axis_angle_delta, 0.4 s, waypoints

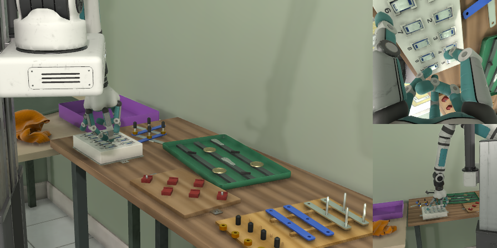R 166 454 77, 18 5 -98, 70 -70 9, 89, tips 0 -112 135, 41 -13 147, -12 -17 94, -14 19 147, -14 -4 146. Camera 193 -1296 634, 11 95 -29, 99 -11 1

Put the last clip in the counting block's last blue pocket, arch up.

position: 0.6 -0.4 3.3; rotation: 0.49 -0.74 0.45 3.8; gripper: 11.5; thumb: 0.0 4.3 1.2; index: 2.4 -0.8 -0.1; middle: 4.7 6.5 5.3; ring: -2.6 3.7 0.0; little: -5.1 -1.7 0.0
